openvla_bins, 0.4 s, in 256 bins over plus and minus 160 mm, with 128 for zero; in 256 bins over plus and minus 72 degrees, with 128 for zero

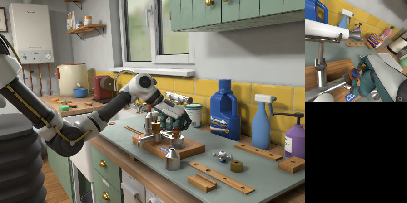R 89 111 970, 13 92 37, 97 -4 -23, 18, tips 16 23 107, 17 68 108, 6 45 63, -10 43 56, -22 42 51. Base. Camera 416, -4 -98 -18

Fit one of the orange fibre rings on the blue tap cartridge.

128 134 129 128 128 128 9 128 128 128 128 128 128 128 128 128 128 128 128 128 128 128 128 128 128
